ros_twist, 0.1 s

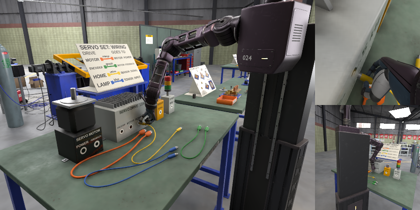R 284 -519 46, 65 -14 -75, -76 -20 -62, 6, tips 13 26 90, 15 51 93, 6 38 53, -9 36 47, -18 35 43. Base. Camera 808 360 471, -56 -78 -29, -81 59 -1

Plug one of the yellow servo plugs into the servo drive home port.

twist: {linear: {x: 0.000, y: 0.000, z: 0.000}, angular: {x: 0.00, y: 0.00, z: 0.00}}
gripper: {position: 0.017}
thumb: {thumb_x: 0.009, thumb_y: -0.052, thumb_z: 0.001}
index: {index_x: -0.002, index_y: 0.071, index_z: -0.010}
middle: {middle_x: 0.000, middle_y: -0.006, middle_z: 0.037}
ring: {ring_x: 0.005, ring_y: -0.015, ring_z: 0.024}
little: {little_x: -0.003, little_y: -0.010, little_z: 0.030}
cmd_vel: {linear: {x: 0.000, y: 0.000}, angular: {z: 0.00}}
